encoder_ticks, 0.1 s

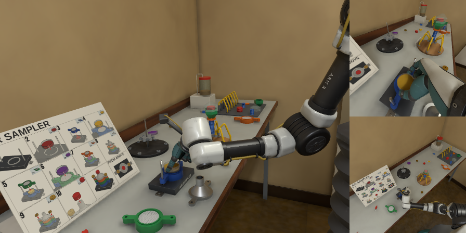R joints 3 23 91 -25 -90 132, 400 -513 65, 45 -28 -85, -52 -85 0, 34, tips 16 12 124, 15 76 125, 7 45 63, -10 43 56, -22 42 51. Torso joints 401. Base. Camera 555 269 461, -21 -94 -28, -97 24 -7
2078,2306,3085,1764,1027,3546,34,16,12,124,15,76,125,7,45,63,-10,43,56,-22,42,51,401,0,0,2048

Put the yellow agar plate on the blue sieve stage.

2078,2301,3073,1759,1038,3551,18,16,28,123,17,61,122,7,45,63,-11,43,55,-21,41,51,401,0,0,2048
